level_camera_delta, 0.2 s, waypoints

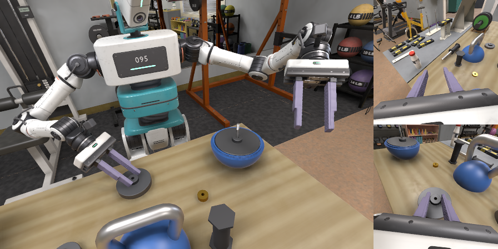R -217 469 420, 74 61 -27, -34 0 -94, 35. L 268 268 365, -27 57 -77, -94 0 33, 51. Base. Camera 506, -5 55 83, 100 9 0

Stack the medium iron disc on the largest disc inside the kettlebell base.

R508485502500500500490 L500500500 B500500500
